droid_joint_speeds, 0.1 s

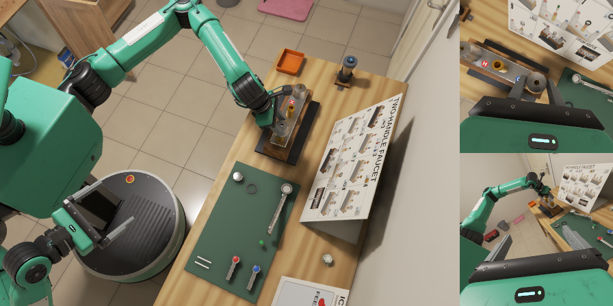R joints 61 39 -24 142 -92 70 34, 390 -54 1180, 27 90 -35, 91 -36 -23, 110. L joints 108 64 -107 105 -108 71 59, 657 412 978, 48 13 -87, 27 -96 0, 46. Torso joints 563. Base. Camera 798 -145 1937, -24 38 -90, 91 40 -7

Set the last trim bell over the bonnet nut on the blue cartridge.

[0.00, 0.00, 0.00, 0.00, 0.00, 0.00, -0.01, 0.00, -0.10, -0.01, -0.02, -0.01, -0.08, -0.08, 0.05, 0.67, 0.000, 0.000, 0.000, 0.00]
